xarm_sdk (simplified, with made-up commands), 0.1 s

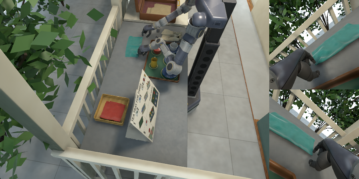R 462 -182 41, 26 -1 -97, 97 -1 26, 15, tips 15 26 124, 15 68 125, 7 44 74, -10 40 66, -21 39 59. L 464 78 38, 25 0 -97, -97 1 -25, 17, tips 15 -24 125, 15 -68 126, 6 -44 74, -10 -40 66, -21 -39 59. Base. Camera 318 1334 1270, 9 -56 -82, -99 -16 0
right.set_servo_cartesian([462.3, -181.7, 40.7, 165.2, 0.1, 89.3])
right.set_gripper_position(134)
right.move_thumb(14.9, 25.7, 124.0)
right.move_index(15.1, 68.2, 125.4)
right.move_middle(6.6, 43.7, 74.4)
right.move_ring(-10.0, 40.1, 66.2)
right.move_little(-21.5, 38.7, 59.2)
left.set_servo_cartesian([463.8, 78.3, 38.4, -165.5, -0.1, -90.5])
left.set_gripper_position(152)
left.move_thumb(14.9, -23.9, 124.7)
left.move_index(15.1, -68.2, 125.5)
left.move_middle(5.8, -43.9, 74.1)
left.move_ring(-9.8, -40.0, 65.9)
left.move_little(-21.0, -39.3, 59.5)
base.move(0.0, 0.0, 0.0)

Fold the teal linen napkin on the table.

right.set_servo_cartesian([459.9, -182.3, 62.0, 166.8, -0.1, 89.3])
right.set_gripper_position(163)
right.move_thumb(15.0, 23.5, 124.0)
right.move_index(15.0, 70.5, 125.4)
right.move_middle(6.5, 43.1, 73.7)
right.move_ring(-10.1, 40.6, 65.5)
right.move_little(-21.0, 39.2, 58.8)
left.set_servo_cartesian([461.1, 78.7, 59.8, -167.1, 0.2, -90.5])
left.set_gripper_position(168)
left.move_thumb(14.9, -22.9, 124.7)
left.move_index(15.1, -70.3, 125.5)
left.move_middle(6.2, -43.3, 73.2)
left.move_ring(-9.9, -40.2, 65.1)
left.move_little(-20.7, -39.3, 59.6)
